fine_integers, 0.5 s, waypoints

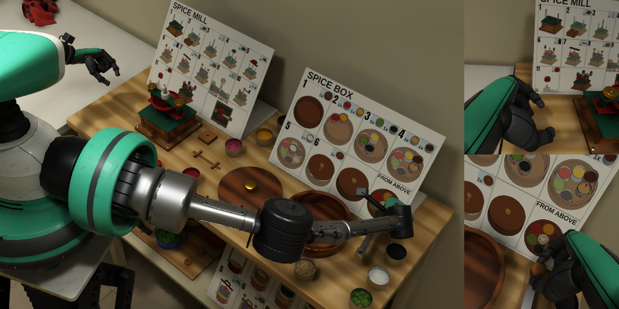R 396 -666 79, 9 30 -95, 96 -26 0, 9, tips 15 31 124, 17 65 125, 6 45 63, -10 43 56, -22 41 51. L 624 213 126, -7 -67 -74, -99 12 -1, 21, tips 15 -22 124, 15 -72 125, 6 -43 74, -10 -40 66, -22 -39 60. Base. Camera -532 -638 1231, 64 25 -72, 36 -93 0
39604,-66632,7924,-23277,-17786,-3754,913,1508,3061,12365,1713,6474,12507,633,4473,6269,-976,4266,5593,-2176,4131,5090,62428,21340,12560,16719,-18863,6502,2128,1508,-2162,12401,1510,-7243,12538,644,-4336,7396,-1004,-3988,6573,-2170,-3884,5974,0,0,0

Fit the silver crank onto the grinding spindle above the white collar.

39875,-59021,12924,-23261,-17784,-3753,0,1898,6004,11082,2016,3474,11185,632,4479,6266,-973,4313,5572,-2158,4180,5128,62398,21380,12576,16750,-18832,6528,2097,1527,-2195,12399,1502,-7170,12531,637,-4360,7348,-1007,-3992,6588,-2150,-3884,5976,-11,-6,2
